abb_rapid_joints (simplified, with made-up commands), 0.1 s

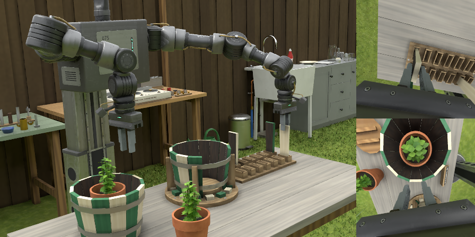R joints 103 40 -118 117 -67 -1 -105, 460 -281 277, 1 1 -100, -100 0 -1, 30. L joints 83 44 -123 41 -59 24 -94, 565 594 172, 0 0 -100, -17 -98 0, 19. Torso joints 893. Base. Camera 1523 -1237 684, -64 73 -22, 76 65 -4
T_ROB_R: MoveAbsJ [102.6,39.9,-118.3,117.3,-67.4,-0.8,-104.9], v10, fine, tool0;
T_ROB_R: g_MoveTo 29.6;
T_ROB_L: MoveAbsJ [83.4,44.1,-123.4,41.4,-59.0,23.9,-94.5], v10, fine, tool0;
T_ROB_L: g_MoveTo 18.9;
Set_torso [892.7];
Set_base [0.0,0.0,0.0];

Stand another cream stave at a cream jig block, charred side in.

T_ROB_L: g_MoveTo 0.1;
Set_base [0.1,0.0,0.0];
